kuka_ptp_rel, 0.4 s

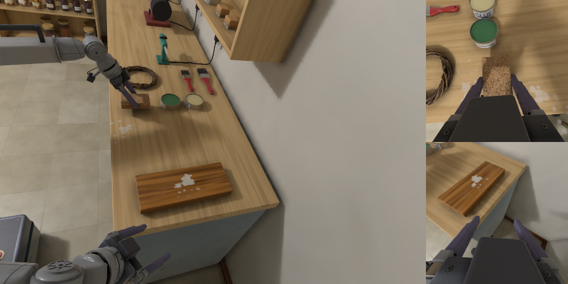R joints 17 129 117 38 -60 -57, 819 -269 96, 63 36 -69, 50 -87 0, 80. L joints 12 135 135 7 -61 -15, 825 312 54, 50 0 -87, -1 -100 0, 61. Torso joints 651. Camera 774 -450 676, 36 59 -72, 93 -29 23

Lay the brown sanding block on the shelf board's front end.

L: PTP_REL {A1 -1.05, A2 -9.5, A3 -9.5, A4 4.75, A5 3.52, A6 -6.90}
L: GRIP(47.6)
